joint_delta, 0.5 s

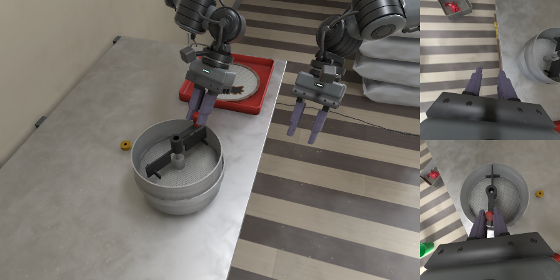R joints 30 16 -29 94 -61 -86 -74, 591 -154 1038, 54 -17 -82, -31 -95 -1, 18. L joints 61 31 -75 97 -59 -49 -59, 579 80 1046, 57 -12 -81, -20 -98 1, 35. Torso joints 577. Base. Camera 1120 71 1575, -64 -24 -73, -33 95 -2

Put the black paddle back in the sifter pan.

R527551405479564559525524 B500500500
